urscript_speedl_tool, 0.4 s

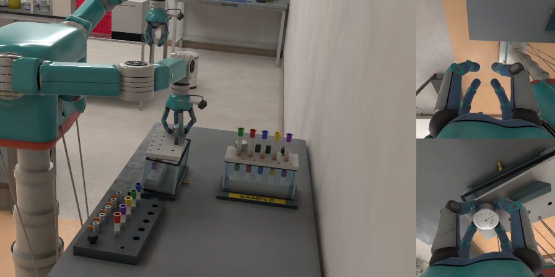R -51 582 1583, 1 100 0, -98 1 -21, 34, tips 0 -25 123, 25 0 123, 0 22 122, -22 0 122. L -167 384 1988, -1 100 -1, 63 0 -77, 33, tips 0 23 123, 23 0 123, 0 -23 123, -23 0 123. Base. Camera 1555, 3 36 93, 100 -8 0

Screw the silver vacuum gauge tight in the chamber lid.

speedl(in_tool([0.001, 0.001, -0.015, 0.00, 0.00, 0.00]), a=5) # right
rq_move(160) # right
set_thumb([0.000, -0.021, 0.001]) # right
set_index([0.023, 0.000, 0.001]) # right
set_middle([0.000, 0.023, 0.001]) # right
set_ring([-0.024, 0.000, 0.001]) # right
speedl(in_tool([0.000, 0.000, 0.000, 0.00, 0.00, 0.00]), a=5) # left
rq_move(189) # left
set_thumb([0.000, 0.000, 0.000]) # left
set_index([0.000, 0.000, 0.000]) # left
set_middle([0.000, 0.000, 0.000]) # left
set_ring([0.000, 0.000, 0.000]) # left
set_base([0.000, 0.000, 0.000])
